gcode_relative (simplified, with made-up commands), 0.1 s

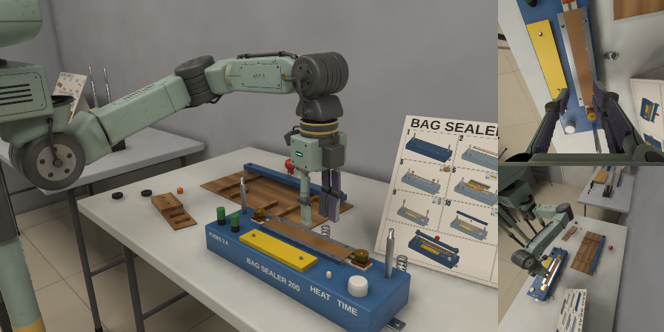R 545 -399 137, 0 -1 -100, 98 -21 0, 40. Base. Camera 17 -796 462, 64 69 -33, 73 -69 -4

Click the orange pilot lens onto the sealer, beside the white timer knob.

G91 G1 X10.4 Y21.5 Z-0.1 A-0.3 B0.1 C-0.3 S39.7
